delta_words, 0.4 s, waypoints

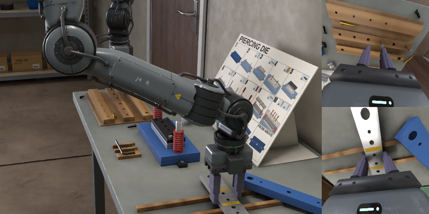R 155 578 963, -1 100 0, 97 1 26, 44. L -137 504 1598, -1 100 0, -30 0 96, 30. Base. Camera 605, 0 35 94, 100 -1 0

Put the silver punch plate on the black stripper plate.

R right 0 close 10 L left 13 down 5 away 22 tipaway 0 B500500500
